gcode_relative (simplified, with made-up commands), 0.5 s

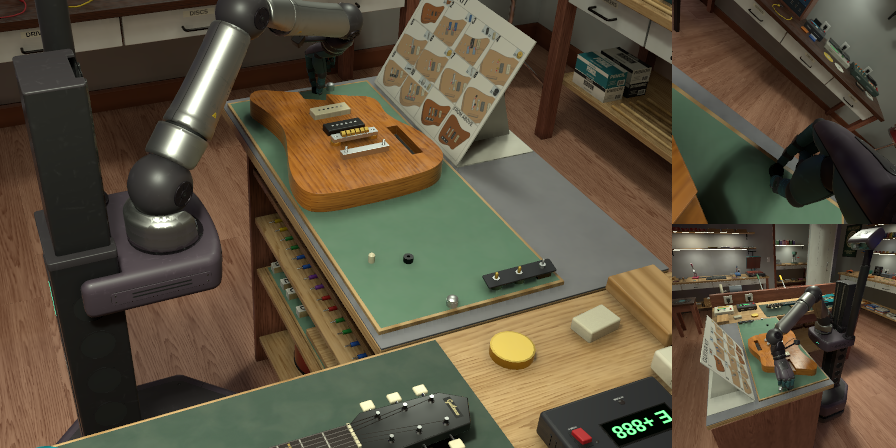R 538 429 884, 0 1 -100, -4 100 1, 5, tips 15 32 125, 16 59 125, 7 44 66, -9 40 58, -21 40 53. Base. Camera -184 -1321 1831, 33 74 -58, 92 -39 2

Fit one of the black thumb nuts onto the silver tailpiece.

G91 G1 X-6.5 Y-26.3 Z31.6 A-0.2 B0.1 C3.6 S0.0
M100 (thumb) 0.1 -1.9 0.3
M100 (middle) -0.9 1.2 -1.8
M100 (ring) -1.1 3.0 -2.8
M100 (little) -0.8 1.8 -1.5
